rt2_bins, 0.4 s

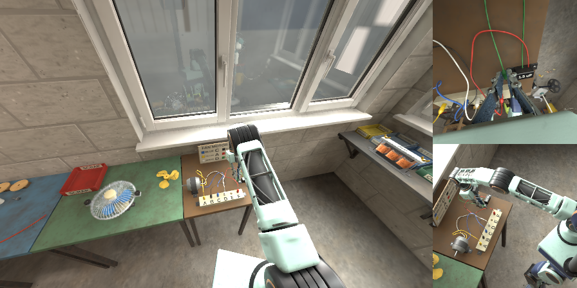R 547 125 802, -33 -19 -92, 48 -87 1, 12. Base. Camera 3 151 1582, 72 14 -68, 19 -98 0

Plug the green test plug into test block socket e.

0 125 133 183 150 82 122 255 128 128 128
